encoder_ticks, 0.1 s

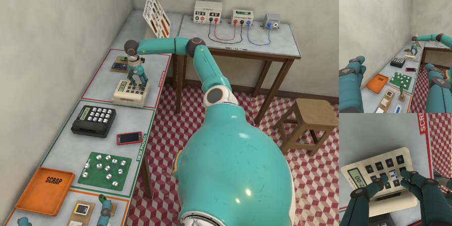R joints 80 87 -57 86 -85 89 26, 514 -452 67, -3 0 -100, -99 13 3, 26, tips 0 -24 147, 12 19 146, -12 18 147. L joints 42 63 63 129 -60 87 -91, 325 286 423, 57 -81 -17, -82 -55 -14, 126, tips 0 75 145, 12 -74 147, -12 -74 147. Torso joints 414. Base. Camera 103 334 879, 18 -61 -77, -96 -29 0
2963,3037,1402,3022,1078,3061,2348,26,0,-24,147,12,19,146,-12,18,147,2523,2768,2760,3514,1369,3039,1014,126,0,75,145,12,-74,147,-12,-74,147,414,0,0,2048

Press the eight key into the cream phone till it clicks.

2957,3037,1404,3021,1076,3043,2345,22,0,-20,146,12,19,146,-12,17,147,2522,2765,2760,3516,1368,3040,1013,126,0,75,145,12,-74,147,-12,-74,147,414,0,0,2048
